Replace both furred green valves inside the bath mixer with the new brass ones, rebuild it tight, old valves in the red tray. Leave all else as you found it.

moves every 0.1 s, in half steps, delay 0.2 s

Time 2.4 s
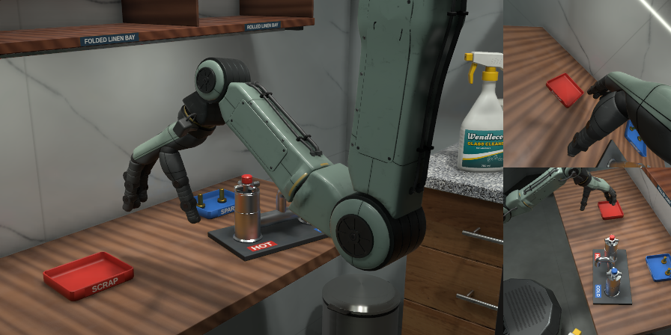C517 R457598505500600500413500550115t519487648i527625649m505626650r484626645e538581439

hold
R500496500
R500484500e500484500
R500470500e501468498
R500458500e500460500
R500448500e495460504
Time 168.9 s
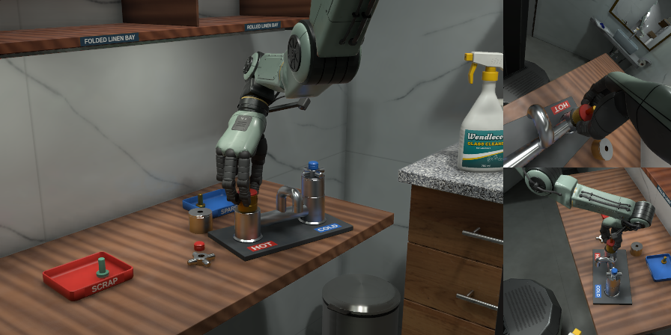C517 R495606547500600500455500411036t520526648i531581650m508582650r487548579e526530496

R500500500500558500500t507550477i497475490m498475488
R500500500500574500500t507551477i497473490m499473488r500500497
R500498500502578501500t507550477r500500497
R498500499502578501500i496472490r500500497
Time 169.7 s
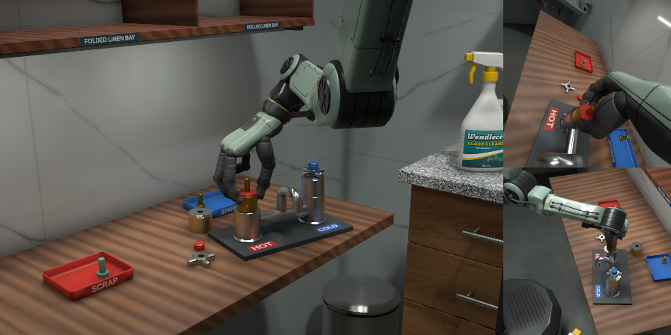C517 R495606547501600500402500480030t516531648i533578650m510581649r487549572e537544473

R499500502502574501500
R500500500502570501500
R500500500502566501500i496472489r500502499
R500500500500562500500
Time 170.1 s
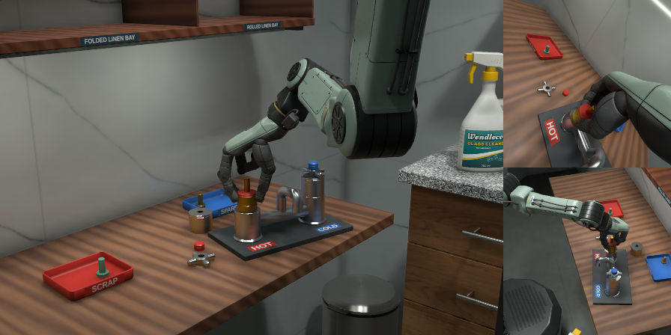C517 R495606547500600500408500539030t519531648i531580650m507580649r487550569e539550456

R500500500500558500500
R500500500501554498500
R500500500501552498500
R500500500502552501500
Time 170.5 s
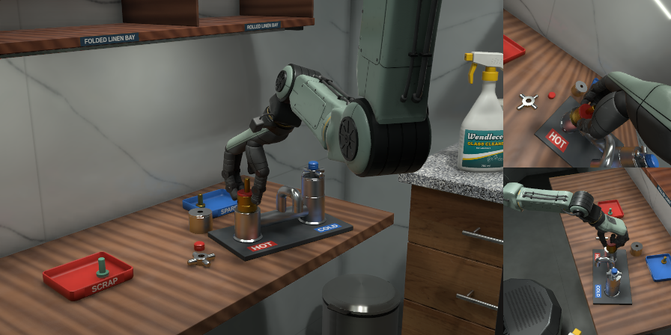C517 R495606547500600499437500577030t520531648i531580650m507580649r487552568e540552444

R500500500502552501500
R500500500500550500500
R500500500500550500500
R500500500500554500500
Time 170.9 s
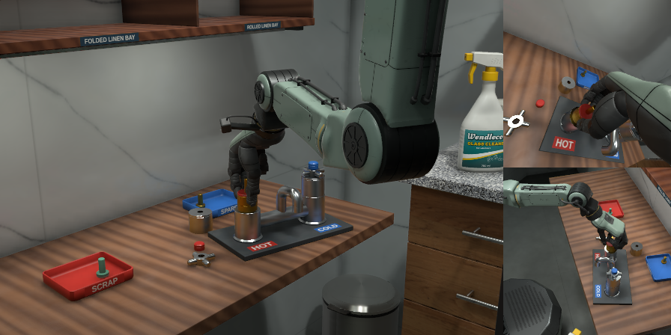C517 R495606547500600500472500596030t520531648i531580650m507580649r487552568e540552440

R500500500500556500500
R500500500498558499500
R500500500498562499500
R500500500500566500500
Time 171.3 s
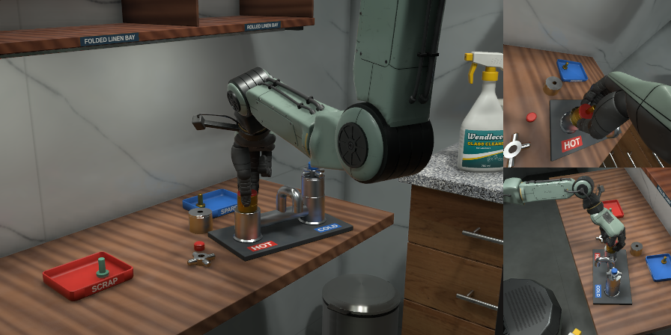C517 R495606547500600500512500599030t520531648i531580650m507580649r487552568e539552442

R500500500500560500500
R501500498498548499500
R503500499498540499500
R503500499498536499500
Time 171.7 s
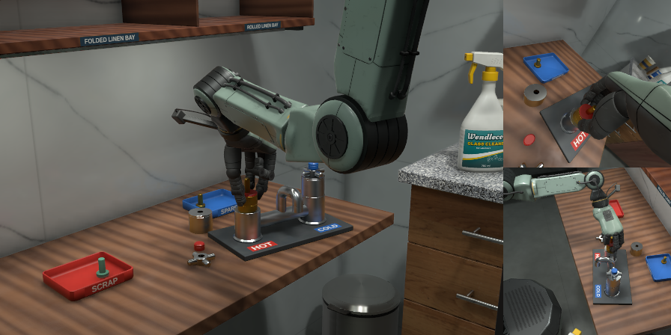C517 R494606547499600501556500583030t517531648i531579650m507581650r487552568e532551449

R504498498500536500500
R504498498500536500500t514550476
R504498498498536499500
R503498495497536501500t519550477
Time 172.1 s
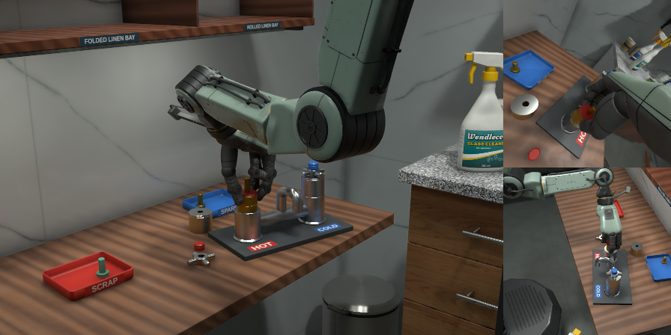C517 R494606547500600501577499564029t513531647i532578650m508581650r487552568e526549456

R504498493497536501500t522550477
R504498493497538501500
R504498493497528501500t526550476m498472487
R505498492497514501500
